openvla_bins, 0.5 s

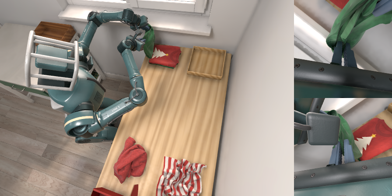R -27 -374 1096, 48 -44 76, 82 53 -21, 7. L -1 -468 1140, 52 0 85, -84 16 51, 7. Base. Camera 1045, -14 -42 -89

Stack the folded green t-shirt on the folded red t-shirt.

126 127 129 128 126 128 14 126 130 130 129 126 130 11 128 128 128
